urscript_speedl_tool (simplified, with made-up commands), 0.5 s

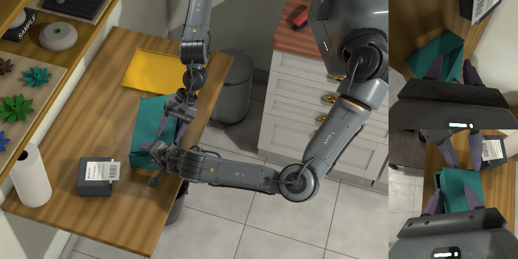R -65 1510 1146, -41 79 -46, -90 -41 10, 52. L -120 1520 1083, -48 64 60, -60 -74 30, 49. Base. Camera 1620, 1 79 61, 100 -1 0

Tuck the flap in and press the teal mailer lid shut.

right: speedl(in_tool([-0.003, -0.063, 0.006, 0.01, 0.00, 0.00]), a=5)
right: rq_move(106)
left: speedl(in_tool([0.000, 0.001, -0.002, 0.00, 0.00, 0.00]), a=5)
left: rq_move(117)
set_base([0.000, 0.000, 0.000])
